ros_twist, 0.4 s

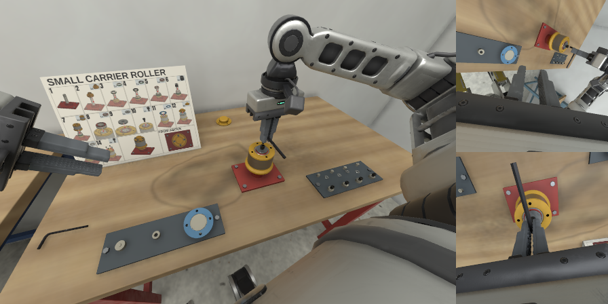R 349 -269 168, 0 0 -100, 13 99 0, 5. L 352 78 240, 0 -71 -71, 0 -71 71, 22. Base. Camera 113 -37 420, 64 -32 -70, -45 -89 0

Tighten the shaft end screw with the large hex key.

right_twist: {linear: {x: 0.003, y: -0.011, z: -0.004}, angular: {x: 0.00, y: 0.00, z: 1.66}}
right_gripper: {position: 0.000}
left_twist: {linear: {x: 0.000, y: 0.000, z: 0.000}, angular: {x: 0.00, y: 0.00, z: 0.00}}
left_gripper: {position: 0.022}
cmd_vel: {linear: {x: 0.000, y: 0.000}, angular: {z: 0.000}}
